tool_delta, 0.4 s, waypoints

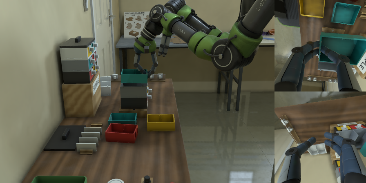R 111 326 1408, -24 97 1, -7 0 -100, 22, tips 0 -20 145, 12 19 146, -12 19 146. L 29 356 1169, 4 100 -1, -100 4 4, 0, tips 0 7 144, 12 -7 146, -12 -7 146. Base. Camera 542, -1 35 94, 100 3 0

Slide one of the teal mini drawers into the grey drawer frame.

R500500500500500500499t500500500i500500500m500500500 L472496512500499501500t500473482i500523487m500524486 B500500500
